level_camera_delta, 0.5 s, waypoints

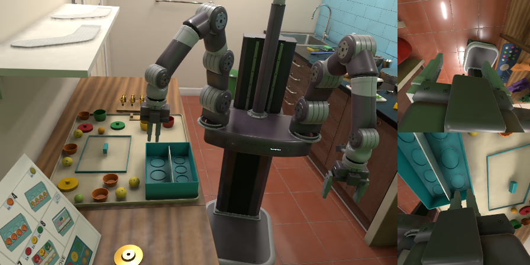R -116 561 919, -6 100 -2, -100 -6 -6, 16. L 526 655 780, 0 100 0, -99 0 13, 94. Base. Camera 681, 4 50 87, 100 -8 0

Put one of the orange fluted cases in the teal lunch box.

R356506633500521516500 L500500500500500500500 B500500500
